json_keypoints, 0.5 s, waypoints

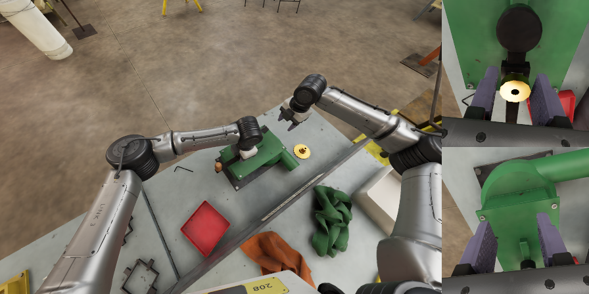R 524 -349 241, 0 0 -100, -93 -38 0, 49. L 437 -136 194, 0 0 -100, -96 -27 0, 40. Base. Camera 220 -11 754, 42 -8 -90, -18 -98 0
{"right": {"points": [524.2, -348.9, 360.8, 555.8, -336.2, 240.7, 492.3, -362.2, 240.9]}, "left": {"points": [437.0, -136.0, 314.0, 408.4, -143.8, 193.9, 465.8, -127.6, 194.0]}, "base": [0.0, 0.0, 0.000]}

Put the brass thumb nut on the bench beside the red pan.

{"right": {"points": [524.2, -347.9, 361.3, 555.8, -335.2, 241.2, 492.2, -361.2, 241.4]}, "left": {"points": [437.8, -136.5, 314.4, 428.3, -139.0, 194.4, 447.5, -133.5, 194.4]}, "base": [-0.5, -0.2, -0.001]}
